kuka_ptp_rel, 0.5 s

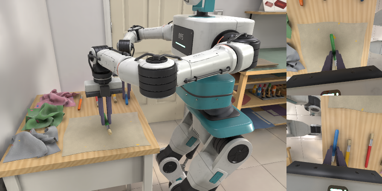R joints 77 55 -88 128 -101 88 -11, 345 -200 815, 0 0 -100, 100 -10 0, 15. L joints 86 24 -90 94 86 -89 -13, 462 74 843, 0 0 -100, -99 -12 0, 14. Torso joints 305. Base. Camera 470 790 1270, -19 -89 -41, -98 21 0

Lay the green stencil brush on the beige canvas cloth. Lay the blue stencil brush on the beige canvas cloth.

R: GRIP(10.0)
L: PTP_REL {A1 -0.94, A2 0.76, A3 -0.42, A4 0.81, A5 -0.91, A6 0.95, A7 -3.86}
L: GRIP(9.1)
